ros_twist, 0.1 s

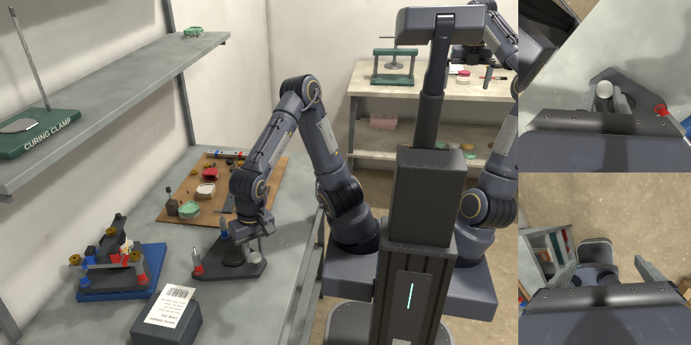R 417 -153 311, 0 0 -100, 0 -100 0, 110. L -214 397 57, 0 0 -100, -67 74 0, 31. Base. Camera -953 124 799, 81 26 -53, 27 -96 -7

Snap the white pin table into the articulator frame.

right_twist: {linear: {x: 0.000, y: 0.000, z: 0.000}, angular: {x: 0.00, y: 0.00, z: 0.00}}
right_gripper: {position: 0.110}
left_twist: {linear: {x: 0.004, y: 0.000, z: -0.021}, angular: {x: 0.00, y: 0.00, z: 0.00}}
left_gripper: {position: 0.022}
cmd_vel: {linear: {x: 0.000, y: 0.000}, angular: {z: 0.00}}
